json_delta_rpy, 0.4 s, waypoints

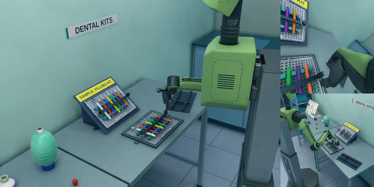R 368 -416 99, 1 -4 -100, 44 -90 4, 32, tips 15 15 125, 15 79 126, 6 44 74, -10 40 66. Base. Camera 47 1013 917, 28 -85 -45, -95 -30 -4

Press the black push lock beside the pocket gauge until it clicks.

{"arm": {"position": {"x": -30.2, "y": 33.9, "z": 59.0}, "rotation": {"roll": -1.4, "pitch": 0.1, "yaw": 0.0}, "grip": 0.34, "thumb": {"thumb_x": 0.5, "thumb_y": -0.6, "thumb_z": -0.1}, "index": {"index_x": 0.0, "index_y": 0.4, "index_z": 0.0}, "middle": {"middle_x": 0.0, "middle_y": 0.0, "middle_z": 0.1}, "ring": {"ring_x": 0.0, "ring_y": 0.0, "ring_z": -0.5}}}
